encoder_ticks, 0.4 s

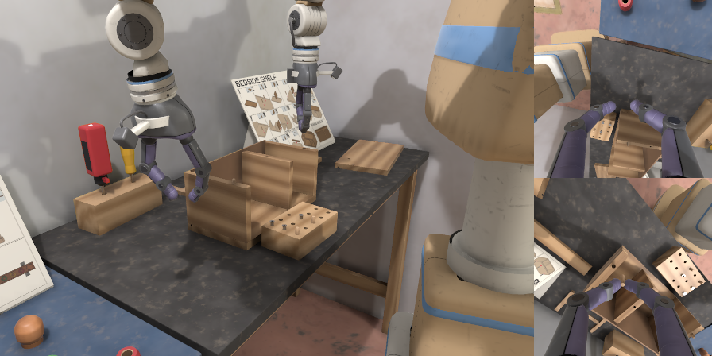R joints 103 49 -119 103 -69 4 26, 378 -358 194, 0 1 -100, -45 89 1, 2, tips 0 -10 145, 0 9 146. L joints 91 5 -105 61 -70 17 -33, 449 85 192, -7 -20 -98, 100 -2 -7, 20, tips 0 19 146, 0 -18 147. Torso joints 604. Base. Camera 145 582 430, 30 -88 -36, -95 -33 0
3218,2604,699,3217,1261,2093,2343,2,0,-10,145,0,9,146,3081,2105,855,2740,1255,2244,1676,20,0,19,146,0,-18,147,604,0,0,2048

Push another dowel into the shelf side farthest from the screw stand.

3197,2621,686,3182,1279,2081,2294,0,0,-1,141,0,-5,140,3081,2106,855,2741,1255,2244,1676,20,0,19,146,0,-18,147,604,0,0,2048
